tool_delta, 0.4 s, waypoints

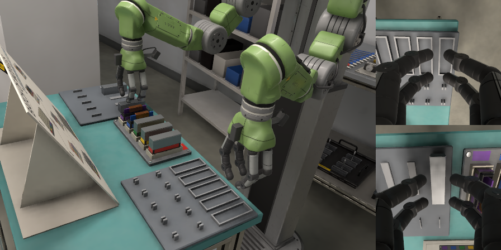R -131 479 970, 0 100 0, 54 0 -84, 30, tips 19 -23 147, 18 23 147, -18 23 147, -18 -23 147. L 155 447 565, 0 100 0, 52 0 -85, 13, tips 19 14 146, 18 -15 146, -18 -15 146, -18 15 146. Base. Camera 542, 5 51 86, 100 -10 0

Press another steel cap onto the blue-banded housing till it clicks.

R502500521500500501500t500500500i500500500m500500500r500500500 L500500500500500500501t500500500i500500500m500499500r500500500 B500500500
